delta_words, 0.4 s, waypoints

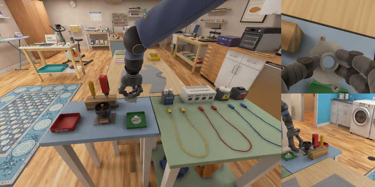R -63 381 571, -13 90 42, 95 0 30, 23, tips 0 -23 176, 15 21 177, -15 22 178. Base. Camera 501, 0 56 83, 100 0 0

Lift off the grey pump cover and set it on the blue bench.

R right 57 down 53 away 38 cw 5 tipright 1 close 15t500511496i500492497m500491497 B500500500
